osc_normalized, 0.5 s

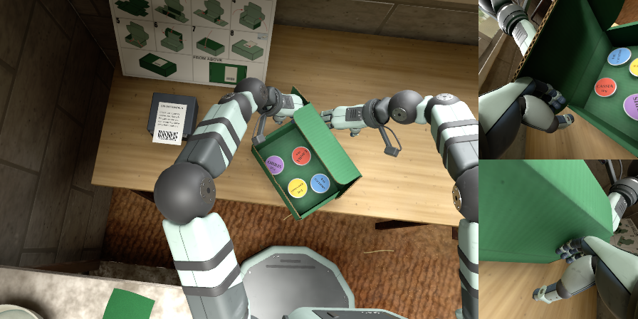R 541 -26 134, 0 0 -100, 13 99 0, 69, tips 13 -2 104, 18 79 105, 3 80 105, -11 81 102. L 563 102 145, 0 0 -100, -21 98 0, 20, tips 13 -23 104, 17 -56 105, 3 -56 105, -11 -56 102. Base. Camera 252 224 1040, 22 -1 -97, 2 -100 1

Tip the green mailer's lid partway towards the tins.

[-0.004, 0.002, 0.004, 0.000, 0.000, 0.000, -0.76, 0.000, 0.000, 0.000, 0.002, 0.011, 0.002, 0.000, 0.000, 0.000, 0.000, 0.000, 0.000, 0.000, 0.003, -0.002, 0.004, 0.008, 0.000, 0.51, 0.000, 0.000, 0.000, 0.000, 0.000, 0.000, 0.000, 0.000, 0.000, 0.000, 0.000, 0.000, -0.002, -0.002, 0.000]
